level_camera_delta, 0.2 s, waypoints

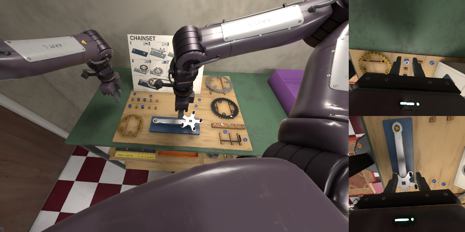R 29 417 311, 0 100 2, 6 -2 100, 48. L -291 452 425, 0 100 0, 6 0 100, 30. Base. Camera 1386, 0 83 56, 100 0 0

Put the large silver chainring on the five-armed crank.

R535495540499501501528 L500500501 B500500500
